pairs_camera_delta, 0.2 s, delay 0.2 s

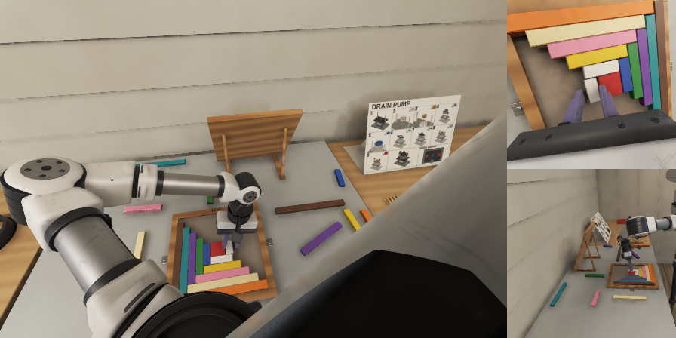R -71 233 636, -23 83 52, -95 -7 -31, 29. Base. Camera 658, 0 -68 -73

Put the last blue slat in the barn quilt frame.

position x=-3 y=+0 z=-1 rotation rx=+0.0 ry=-0.1 rz=+0.2 grip=+7
